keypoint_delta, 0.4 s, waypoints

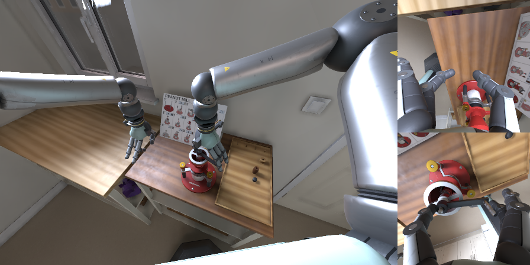R 36 463 323, 7 100 -6, 78 -9 -63, 103, tips 0 -63 145, 23 79 145, 0 57 147, -23 79 145. L -253 514 417, 0 100 0, 51 0 86, 34, tips 0 27 145, 23 -101 131, 0 -25 147, -23 -101 130. Base. Camera 699, 0 71 70, 100 0 0

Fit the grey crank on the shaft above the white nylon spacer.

R501499500493500505505501496t500494501i500502499m500505500r500502499 L500500500499500497504500504t500500500i500498498m500500501r500499499 B500500500
